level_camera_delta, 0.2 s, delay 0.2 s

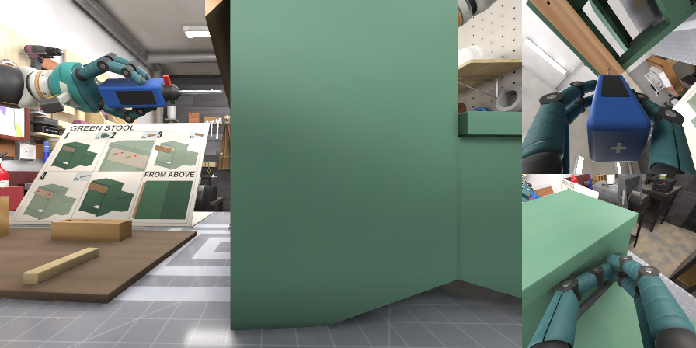R 159 -158 405, -67 47 57, 65 0 76, 0, tips 0 -3 142, 12 5 147, -12 3 147. L -220 -154 404, 100 1 5, -4 71 70, 35, tips 0 30 145, 12 -22 146, -12 -22 145. Base. Head 25 0. Camera 1079, 0 0 100, 100 0 0

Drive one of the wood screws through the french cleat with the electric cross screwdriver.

R491500498500499500500t500499501i500494498m500496498 L511498499501501500485t500461482i500529488m500526491 B500500500 E500500
